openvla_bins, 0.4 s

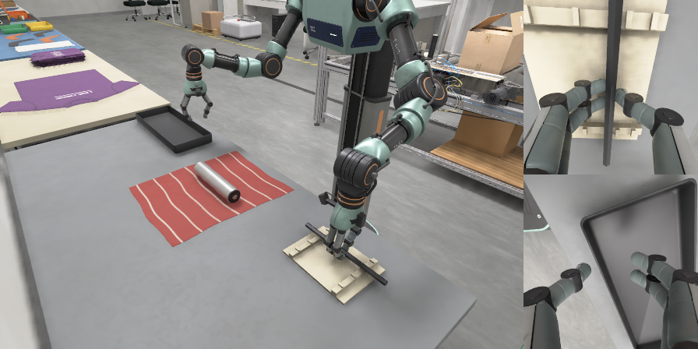R -260 -238 1332, -2 85 52, -92 18 -34, 46, tips 0 -32 146, 12 31 147, -12 31 147. L 197 184 808, 1 84 54, 79 -34 51, 6, tips 0 12 145, 12 -12 147, -12 -12 146. Base. Camera 620, -1 -84 -54

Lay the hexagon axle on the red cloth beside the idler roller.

128 128 128 128 128 128 93 128 128 128 128 128 128 128 128 128 113 92 125 128 128 128 0 128 125 126 128 130 127 128 130 127 128 128 128
